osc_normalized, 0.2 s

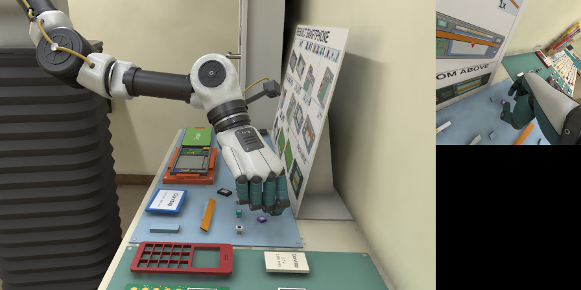R 497 -620 844, 6 3 -100, 37 -93 -1, 8, tips 18 31 106, 18 63 108, 6 44 74, -10 41 66, -21 39 59. Base. Camera 361 -1104 1132, 12 93 -34, 99 -13 0

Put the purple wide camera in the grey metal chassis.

[0.000, -0.003, -0.012, 0.000, 0.000, 0.000, 0.83, 0.000, 0.000, 0.000, 0.000, 0.000, 0.000, 0.000, 0.000, 0.000, 0.000, 0.000, 0.000, 0.000, 0.000, 0.000, 0.000, 0.000, 0.000]
